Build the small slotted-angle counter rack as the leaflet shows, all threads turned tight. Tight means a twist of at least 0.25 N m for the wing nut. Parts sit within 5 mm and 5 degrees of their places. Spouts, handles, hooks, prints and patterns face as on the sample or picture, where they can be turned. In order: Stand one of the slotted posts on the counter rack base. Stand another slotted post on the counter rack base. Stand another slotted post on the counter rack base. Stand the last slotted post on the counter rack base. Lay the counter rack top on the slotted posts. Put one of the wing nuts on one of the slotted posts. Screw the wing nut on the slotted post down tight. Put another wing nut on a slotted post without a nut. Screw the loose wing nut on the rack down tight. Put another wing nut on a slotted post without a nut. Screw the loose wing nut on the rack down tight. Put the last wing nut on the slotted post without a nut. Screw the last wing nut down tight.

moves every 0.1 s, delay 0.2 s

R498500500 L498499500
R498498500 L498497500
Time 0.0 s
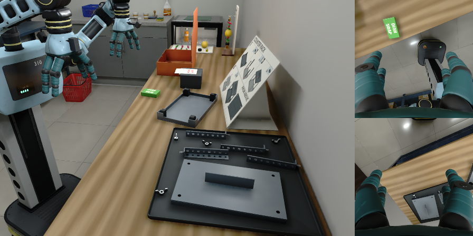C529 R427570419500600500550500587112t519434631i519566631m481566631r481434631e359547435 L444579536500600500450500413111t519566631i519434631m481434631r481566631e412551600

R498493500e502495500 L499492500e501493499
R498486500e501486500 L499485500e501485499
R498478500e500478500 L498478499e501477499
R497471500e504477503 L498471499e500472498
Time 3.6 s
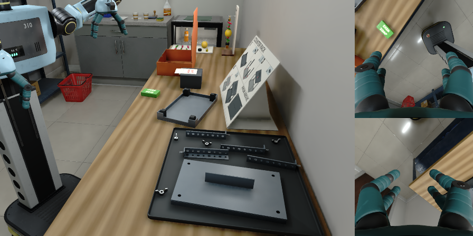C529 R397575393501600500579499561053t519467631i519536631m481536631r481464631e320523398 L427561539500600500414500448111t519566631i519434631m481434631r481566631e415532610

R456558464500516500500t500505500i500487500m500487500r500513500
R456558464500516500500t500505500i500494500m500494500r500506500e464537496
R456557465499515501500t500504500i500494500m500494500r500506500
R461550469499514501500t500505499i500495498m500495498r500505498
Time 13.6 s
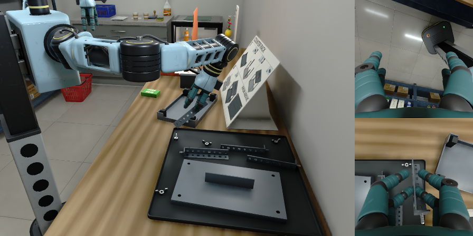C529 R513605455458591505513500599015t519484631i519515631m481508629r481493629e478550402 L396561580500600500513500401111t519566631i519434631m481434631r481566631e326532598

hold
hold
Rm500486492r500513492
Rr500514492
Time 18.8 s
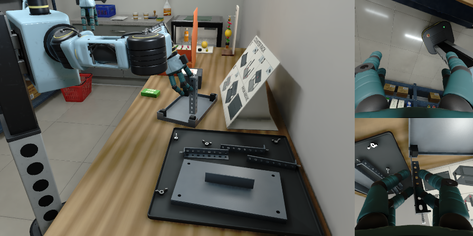C529 R509600478545589488536494593015t519484631i519515631m481507629r481493628e482548408 L396561581500600500513500401111t519566631i519434631m481434631r481566631e326532598

R501512493
R500512496
R496509502
R493505507
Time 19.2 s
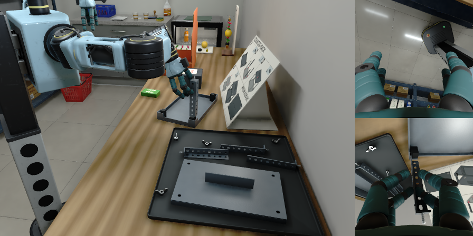C529 R510602477544589491538491592015t519484631i519515631m481507629r481493628e480549405 L396561581500600500513500401111t519566631i519434631m481434631r481566631e326532598

R494505506
R497508502
R500513498
R501517496e500501500
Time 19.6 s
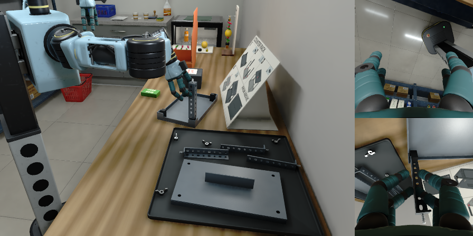C529 R508605478544589491538491592015t519484631i519515631m481507629r481493628e481549407 L396561581500600500513500401111t519566631i519434631m481434631r481566631e326532598

R501518496
R500518497
R499512498
hold
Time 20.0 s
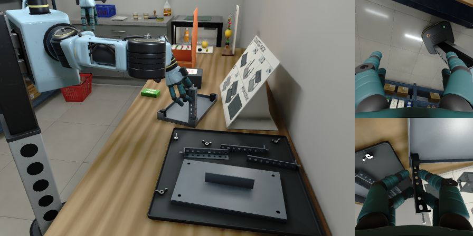C529 R509611477544589491538491592015t519484631i519515631m481507629r481493628e481550407 L396561580500600500513500401111t519566631i519434631m481434631r481566631e326532598

R499501499
hold
hold
R500501499500500501500m500490495r500510495
Rm500496498r500503498
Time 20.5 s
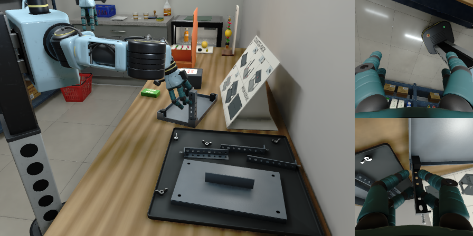C529 R509614477544589491538491592015t519484631i519515631m481507628r481494628e481551407 L396561581500600500513500401111t519566631i519434631m481434631r481566631e326532598

Rt500499500i500501500m500501500r500499500
Rt500497500i500503500m500503500r500497500
Rt500498500
R499500500
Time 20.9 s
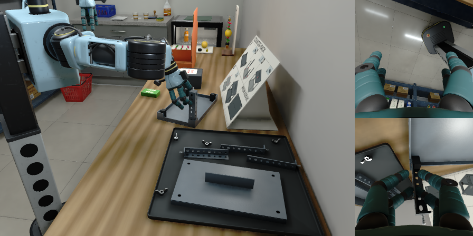C529 R509614477543590491538491592015t519484631i519515631m481509629r481493628e481551407 L396561581500600500513500401111t519566631i519434631m481434631r481566631e326532598

R498499500
R495499501
R491498503
R485494506
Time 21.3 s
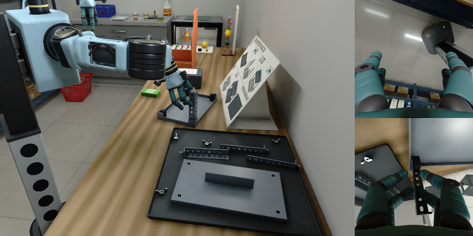C529 R509614477543590491538491592019t519482631i519518631m481511629r481491628e481551407 L396561581500600500513500401111t519566631i519434631m481434631r481566631e326532598

R481491509
R484492507m500502501r500497501
R491495504m500505502r500494502
Rm500506502r500493502
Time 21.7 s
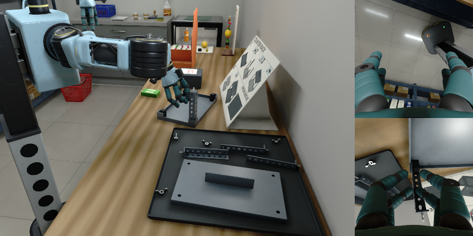C529 R504612479543590491538491592020t519482631i519518631m481511629r481491628e482550408 L396561581500600500513500401111t519566631i519434631m481434631r481566631e326532598

Rr500494502
Rm500503501
hold
Rr500498501
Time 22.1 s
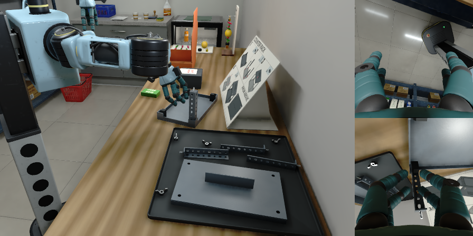C529 R503611480543590491538491592020t519482631i519518631m481516630r481484630e483550410 L396561581500600500513500401111t519566631i519434631m481434631r481566631e326532598

Rm500501500
hold
R499492499t500502499i500496499m500497499r500503499
R499477499t500507497i500489496m500489496r500511496
R499459498503505500500t500503499i500495499m500496499r500505499
R500445497508515501500t500507498i500488496m500489496r500512496
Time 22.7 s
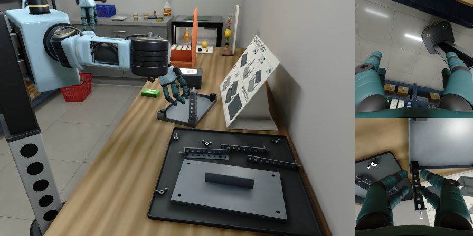C529 R503611480543590491538491592019t519483631i519518631m481517631r481482631e483550409 L396561581500600500513500401111t519566631i519434631m481434631r481566631e326532598

R503443489514529502500t500499501i500500501m500501501r500500501
R509455475520544504500t500497502i500505502m500505502r500495502
R514475462523555505500
R517498453524561505500
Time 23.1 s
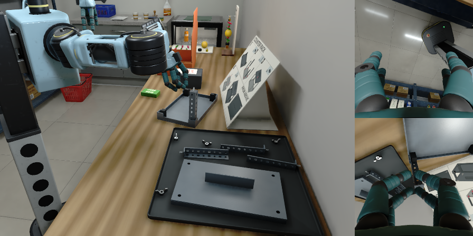C529 R503595479541591492551484585003t519489629i519508628m481508628r481492628e481546407 L396561581500600500513500401111t519566631i519434631m481434631r481566631e326532598

R517516450523563505500
R517527451521564506500
R516533452519564506500e470517474
R515535454517565507500e473516479
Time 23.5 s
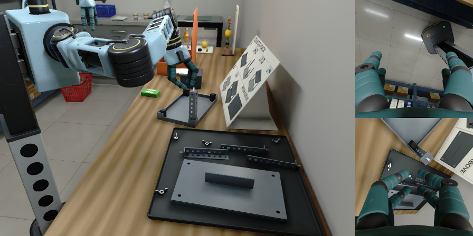C529 R507590467531595494589473537014t519484631i519515631m481515631r481485631e472550395 L396561581500600500513500401111t519566631i519434631m481434631r481566631e326532598

R515536455515565507500e477515484
R515537456513565508500e480511487
R515537456511566508500e485509491
R515537456508566508500
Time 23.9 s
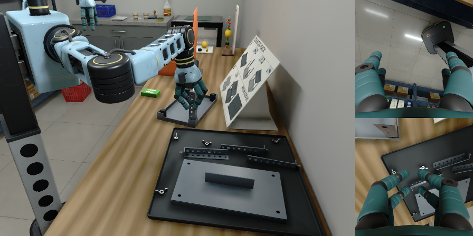C529 R513602451519598496590481460015t519484631i519515631m481515631r481485631e463556387 L396561580500600500513500401111t519566631i519434631m481434631r481566631e326533598

R514535458506562508500
R512530464504554507500
R508522473502540505500
R504512485501523503500
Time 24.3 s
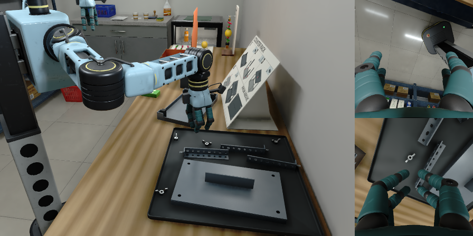C529 R518615436507600499536497407015t519484631i519515631m481515631r481485631e459558384 L396561580500600500513500401111t519566631i519434631m481434631r481566631e326532598

R501504493500510501500
hold
R499499500
hold
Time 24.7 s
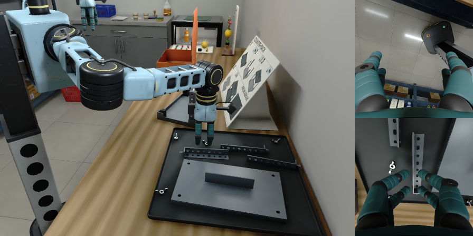C529 R521622428500600501492501400015t519484631i519515631m481515631r481485631e459558384 L396561580500600500513500401111t519566631i519434631m481434631r481566631e326532598

R499501501
R498510502
R497521503499499500500
R497527503
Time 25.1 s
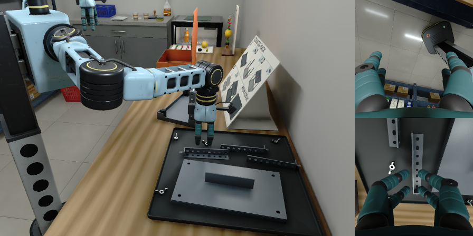C529 R521622428500600500491501400015t519484631i519515631m481515631r481485631e459558384 L396561580500600500513500401111t519566631i519434631m481434631r481566631e326532598

R498525502
R498520500
R498515500
R498509500
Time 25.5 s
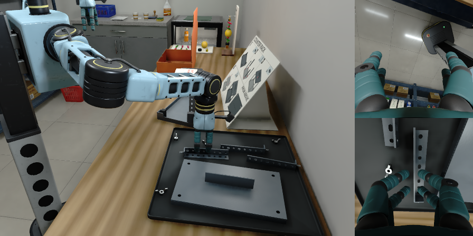C529 R521631429500600499492499400015t519484631i519515631m481515631r481485631e460557385 L396561580500600500513500401111t519566631i519434631m481434631r481566631e326532598

hold
hold
hold
hold
Rm500494500r500506500
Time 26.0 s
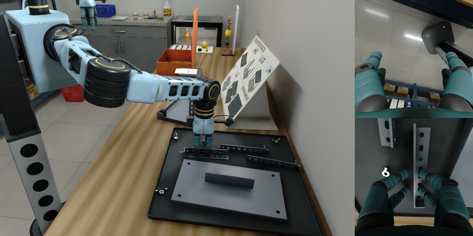C529 R521634429500600499492499400015t519484631i519515631m481515631r481485631e461557386 L396561580500600500513500401111t519566631i519434631m481434631r481566631e326532598

Rm500483493r500517493
Rm500483493r500517493
Rm500491497r500517492
Rm500484491r500516491
hold
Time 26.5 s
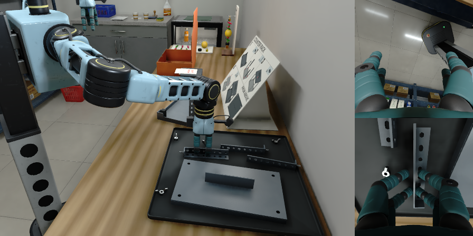C529 R521634429500600499492499400014t519484631i519515631m481508629r481493629e461557386 L396561580500600500513500401111t519566631i519434631m481434631r481566631e326532598

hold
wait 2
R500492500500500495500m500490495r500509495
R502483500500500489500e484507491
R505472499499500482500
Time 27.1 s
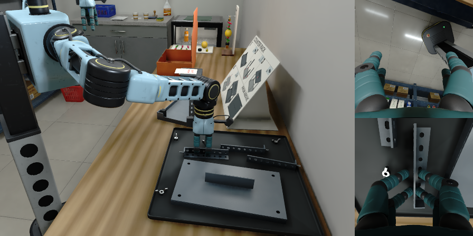C529 R521634429501600499492499400015t519484631i519515631m481508629r481494628e461557386 L396561580500600500513500401111t519566631i519434631m481434631r481566631e326532598

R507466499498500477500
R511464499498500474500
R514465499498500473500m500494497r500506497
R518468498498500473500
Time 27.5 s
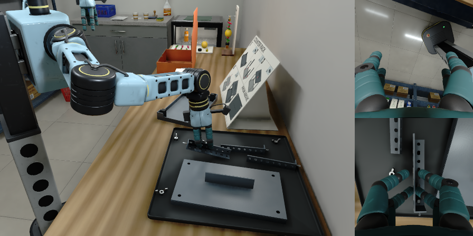C529 R523625428521598498492500400015t519484631i519515631m481508629r481493628e454560382 L396561580500600500513500401111t519566631i519434631m481434631r481566631e326532598

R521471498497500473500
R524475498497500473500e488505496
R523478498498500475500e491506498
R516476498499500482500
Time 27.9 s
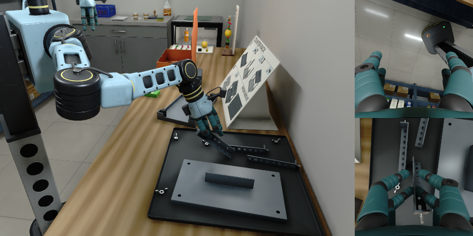C529 R531614428551586496492500400015t519484631i519516631m481508629r481493629e447561379 L396561580500600500513500401111t519566631i519434631m481434631r481566631e326532598

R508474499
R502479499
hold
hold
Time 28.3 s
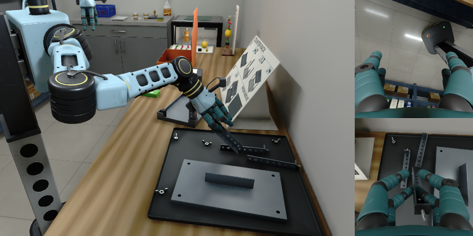C529 R537606427566575495492500400015t519484631i519516631m481508629r481493629e444562378 L396561580500600500513500401111t519566631i519434631m481434631r481566631e326532598

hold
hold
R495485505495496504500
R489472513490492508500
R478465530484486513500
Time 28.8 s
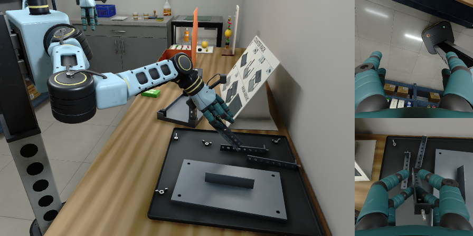C529 R537604427567574495492500400015t519484631i519516631m481508629r481493629e444562378 L396561580500600500513500401111t519566631i519434631m481434631r481566631e326532598

R467467545481482517500
R459475556479479520500
R455483561480477522500
R453491563481476523500
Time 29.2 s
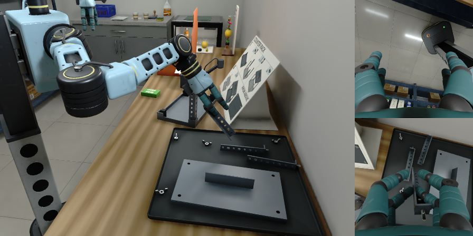C529 R531595435558581491506485401015t519484631i519516631m481508629r481493629e452559381 L396561580500600500513500401111t519566631i519434631m481434631r481566631e326532598

R452495563482476523500
R451498563484475523500e550478553
R452499564486475524500e546476558
R452500563488474525500
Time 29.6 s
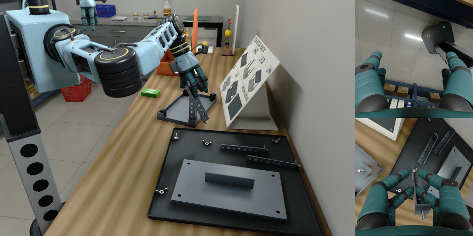C529 R517591453542590486533470411015t519484631i519516631m481508629r481493629e470552393 L396561580500600500513500401111t519566631i519434631m481434631r481566631e326532598

R452501563489474525500
R452506563491474526500
R454510561493474525500
R461517551496477523500
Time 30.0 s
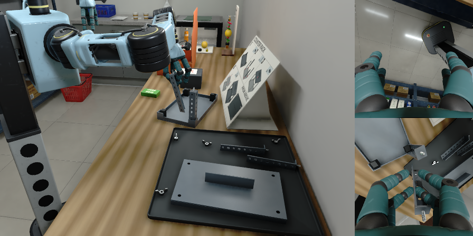C529 R499591477519596478569471434015t519484631i519515631m481508629r481493629e484545413 L396561581500600500513500401111t519566631i519434631m481434631r481566631e326532598

R470521538498481519500
R481517522499488513500e504503527
Re502502513
hold
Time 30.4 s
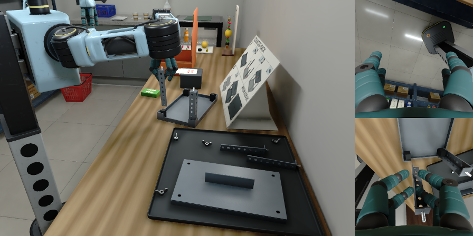C529 R485596496500596474590488458015t519484631i519515631m481508629r481493629e490544433 L396561581500600500513500401111t519566631i519434631m481434631r481566631e326532598

hold
hold
hold
hold
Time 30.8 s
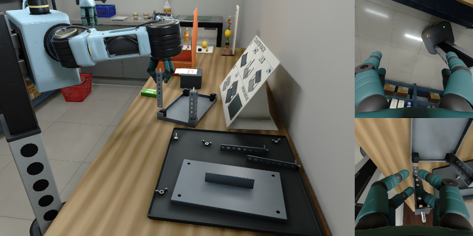C529 R483599498496596473592494462015t519484631i519515631m481508629r481493629e491545436 L396561581500600500513500401111t519566631i519434631m481434631r481566631e326532598

hold
R500500498
hold
hold
hold
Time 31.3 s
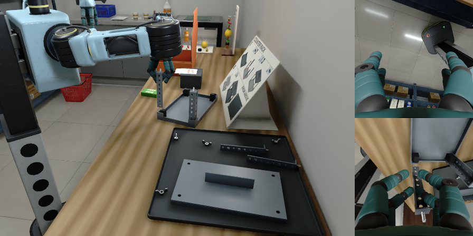C529 R483599498496596473592494462015t519484631i519515631m481508629r481493629e491545436 L396561581500600500513500401111t519566631i519434631m481434631r481566631e326532598

R500503500501503499500
R500507500502506499500
R500511499
R500512499
R503509502
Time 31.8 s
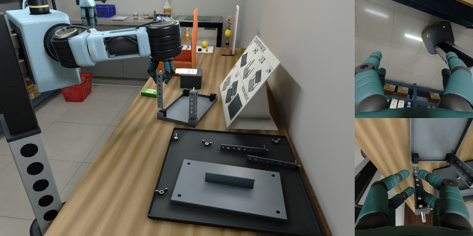C529 R483600498496597474591493460015t519484631i519515631m481508629r481493629e491545436 L396561581500600500513500401111t519566631i519434631m481434631r481566631e326532598

R506505506
R505505505
R501508502
R498513498
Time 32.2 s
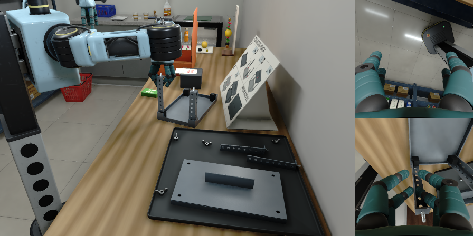C529 R484603499495597475590494457015t519484631i519515631m481508629r481493629e491547436 L396561581500600500513500401111t519566631i519434631m481434631r481566631e326532598

R496517497
R497518497
R497517498
R498512498
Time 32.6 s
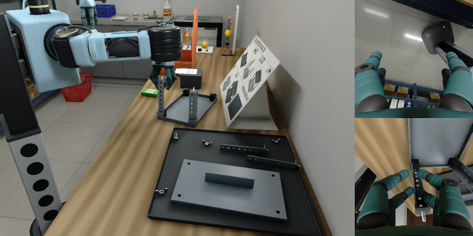C529 R485607499495597475590494457015t519484631i519515631m481508629r481493629e491549437 L396561581500600500513500401111t519566631i519434631m481434631r481566631e326532598

hold
hold
hold
Rm500495498r500505498
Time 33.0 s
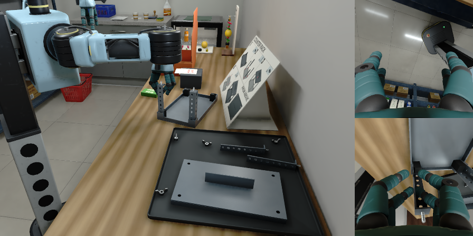C529 R484612499495597475590494458015t519484631i519515631m481508629r481493628e491550437 L396561581500600500513500401111t519566631i519434631m481434631r481566631e326532598

R500500499m500498499r500502499
Rt500499500i500501500m500501500r500499500
Rt500497500i500503500m500503500r500497500
Ri500502500
hold
R499500500m500503500r500496500
R501500503m500504501r500495501
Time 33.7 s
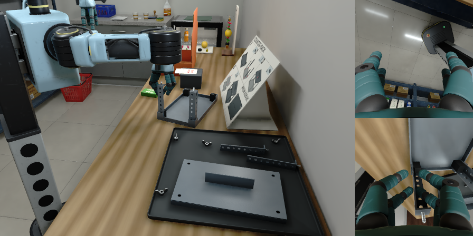C529 R484612499495597475590494457019t519482631i519517631m481511629r481491628e491550437 L396561581500600500513500401111t519566631i519434631m481434631r481566631e326532598

R503499507m500505502r500494502
R507495513t500501500m500504502r500495502
R508491517m500504501r500496502
R507491514r500497501
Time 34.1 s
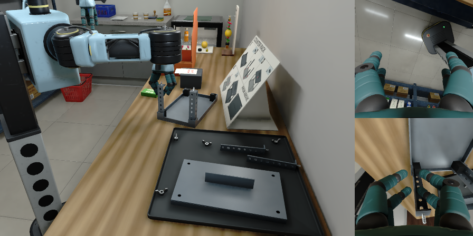C529 R485612500495597475590494457020t519481631i519517631m481514630r481487629e491551438 L396561581500600500513500401111t519566631i519434631m481434631r481566631e326532598

hold
hold
hold
hold
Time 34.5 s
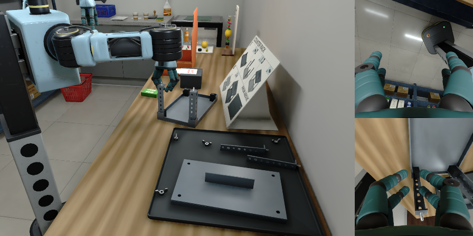C529 R487610505495597475590494457019t519482631i519517631m481518631r481483631e491550442 L396561581500600500513500401111t519566631i519434631m481434631r481566631e326532598

hold
R499476499t500503499i500497499m500498499r500503499e499488500
R499453499t500508497i500489496m500489497r500511496e498479500
R499435499t500503499i500495499m500496499r500504499e496468500
